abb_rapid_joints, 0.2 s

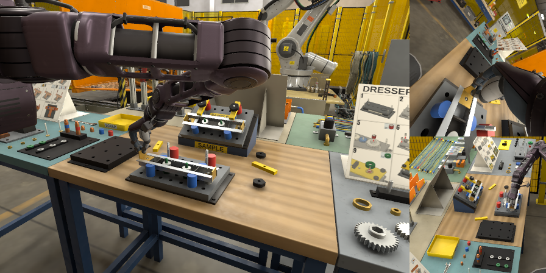R joints 94 71 -123 132 84 -26 -32, 348 -133 81, 17 8 -98, 10 99 9, 0, tips 12 33 103, 20 43 105, 5 45 104, -9 35 48, -18 34 43. Torso joints 702. Base. Camera -190 -552 366, 87 36 -34, 39 -92 2
MoveAbsJ [93.8,70.7,-122.5,132.0,84.5,-26.0,-32.5], vmax, fine, tool0;
g_MoveTo 0.0;
Set_thumb [12.1,33.2,103.4];
Set_index [19.9,42.8,105.1];
Set_middle [5.0,44.5,104.4];
Set_ring [-8.6,34.7,47.6];
Set_little [-17.9,33.9,43.4];
Set_torso [702.1];
Set_base [0.0,0.0,0.0];

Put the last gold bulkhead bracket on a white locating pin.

MoveAbsJ [93.1,70.0,-122.7,130.8,86.0,-25.7,-33.8], vmax, fine, tool0;
Set_thumb [14.4,45.2,98.9];
Set_index [18.1,36.4,102.6];
Set_middle [5.0,39.1,101.8];
Set_ring [-8.8,34.8,47.3];
Set_little [-17.8,34.9,42.4];
Set_base [0.0,-0.1,0.0];
